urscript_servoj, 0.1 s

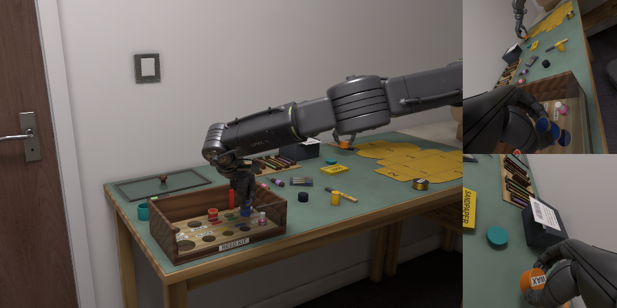R joints 75 43 -96 73 72 -34 6, 647 -245 62, 7 -12 -99, 87 50 0, 30, tips 13 19 104, 20 61 105, 5 62 105, -9 36 47, -18 35 43. L joints 76 68 -100 56 139 -69 -95, 488 477 85, -3 -2 -100, -38 93 -1, 19, tips 13 -23 104, 20 -54 105, 6 -55 105, -8 -35 48, -18 -35 43. Torso joints 767. Base. Camera -135 1124 500, 69 -66 -31, -69 -72 0
servoj([1.3095, 0.7570, -1.6820, 1.2684, 1.2525, -0.5989, 0.1060]) # right
rq_move(161) # right
set_thumb([0.013, 0.019, 0.104]) # right
set_index([0.020, 0.061, 0.105]) # right
set_middle([0.005, 0.062, 0.105]) # right
set_ring([-0.009, 0.036, 0.047]) # right
set_little([-0.018, 0.035, 0.043]) # right
servoj([1.3284, 1.1843, -1.7380, 0.9727, 2.4232, -1.2125, -1.6653]) # left
rq_move(194) # left
set_thumb([0.013, -0.023, 0.104]) # left
set_index([0.020, -0.054, 0.105]) # left
set_middle([0.006, -0.055, 0.105]) # left
set_ring([-0.008, -0.035, 0.048]) # left
set_little([-0.018, -0.035, 0.043]) # left
set_torso([0.767])
set_base([0.000, 0.000, 0.0000])

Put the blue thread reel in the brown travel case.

rq_move(209) # right
set_thumb([0.013, 0.029, 0.102]) # right
set_index([0.019, 0.057, 0.104]) # right
set_middle([0.005, 0.055, 0.103]) # right
set_ring([-0.009, 0.035, 0.047]) # right
servoj([1.2548, 1.1439, -1.7233, 0.9105, 2.4562, -1.1878, -1.7240]) # left
rq_move(242) # left
set_thumb([0.014, -0.037, 0.101]) # left
set_index([0.019, -0.047, 0.103]) # left
set_middle([0.005, -0.049, 0.103]) # left
set_ring([-0.008, -0.036, 0.047]) # left
set_base([0.000, 0.000, -0.0004])
